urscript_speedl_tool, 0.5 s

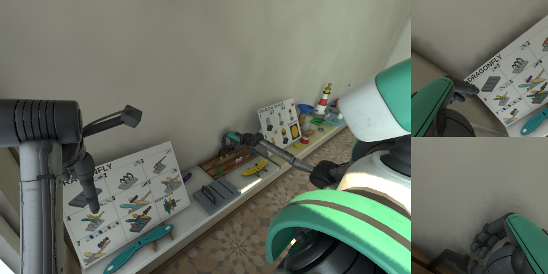R 148 609 934, -29 88 36, -56 -47 68, 12, tips 15 33 124, 24 61 125, 6 59 125, -10 40 66, -21 39 59. L -227 294 273, 0 100 0, 63 0 -77, 96, tips 15 12 123, 21 -106 124, 4 -106 125, -13 -107 122, -28 -104 102. Base. Camera 1498, 2 51 86, 100 -4 0

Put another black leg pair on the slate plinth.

speedl(in_tool([0.000, -0.020, 0.031, 0.13, -0.01, 0.01]), a=5) # right
rq_move(246) # right
set_thumb([0.000, 0.011, 0.000]) # right
set_index([0.000, -0.010, 0.000]) # right
set_middle([0.000, -0.012, 0.000]) # right
set_ring([0.000, 0.000, 0.000]) # right
set_little([0.000, 0.000, 0.000]) # right
speedl(in_tool([0.000, 0.000, 0.000, 0.00, 0.00, 0.00]), a=5) # left
rq_move(0) # left
set_thumb([0.000, 0.000, 0.000]) # left
set_index([0.000, 0.000, 0.000]) # left
set_middle([0.000, 0.000, 0.000]) # left
set_ring([0.000, 0.000, 0.000]) # left
set_little([0.000, 0.000, 0.000]) # left
set_base([0.000, 0.000, 0.000])
